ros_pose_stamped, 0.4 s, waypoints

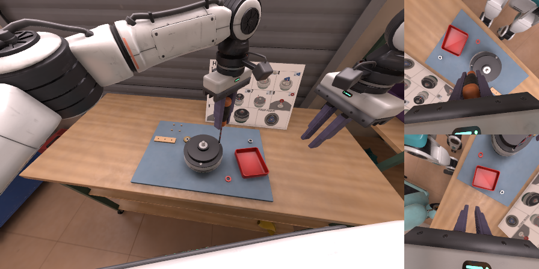R 342 -353 210, 0 1 -100, 100 7 0, 20. L 453 -120 206, 0 0 -100, -55 84 0, 29. Base. Head -8 49. Camera 147 -11 510, 65 -9 -75, -14 -99 0
right_pose: {position: {x: 0.3418, y: -0.3532, z: 0.2097}, orientation: {x: -0.680, y: -0.733, z: -0.002, w: 0.002}}
right_gripper: {position: 0.0201}
left_pose: {position: {x: 0.4531, y: -0.1204, z: 0.2063}, orientation: {x: -0.287, y: 0.958, z: 0.000, w: 0.001}}
left_gripper: {position: 0.0285}
base: {forward: 0.0000, left: 0.0000, turn_left: 0.000}
head: {pan: -0.143, tilt: 0.855}

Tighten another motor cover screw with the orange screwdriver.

right_pose: {position: {x: 0.3417, y: -0.3532, z: 0.2099}, orientation: {x: -0.680, y: -0.733, z: -0.002, w: 0.002}}
left_pose: {position: {x: 0.4518, y: -0.1197, z: 0.2069}, orientation: {x: -0.693, y: 0.721, z: 0.000, w: 0.003}}
left_gripper: {position: 0.0000}
base: {forward: -0.0001, left: 0.0000, turn_left: 0.000}
